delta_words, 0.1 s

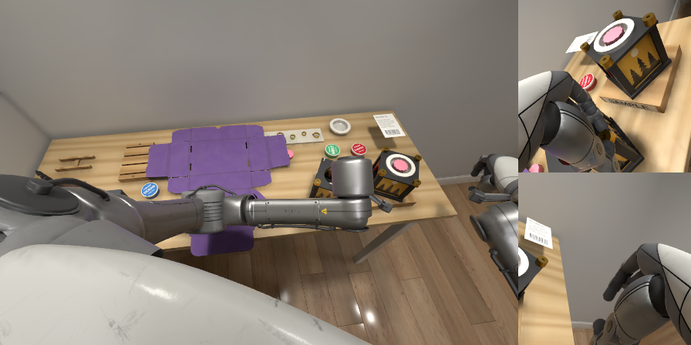R 535 516 316, 17 95 26, 38 -31 87, 14, tips 16 29 122, 18 72 124, 7 47 80, -11 43 71. L 256 602 337, 0 100 0, -57 0 -82, 4, tips 17 -36 122, 19 -66 124, 7 -47 78, -11 -44 70. Base. Head 24 56. Camera 1509, 0 83 56, 100 0 0

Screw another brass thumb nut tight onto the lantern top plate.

R right 0 close 1t500500500i500500500m500500500r500500500 L away 1 cw 8 close 4t501488496i502512494m500500497r500500497 B500500500 E499500
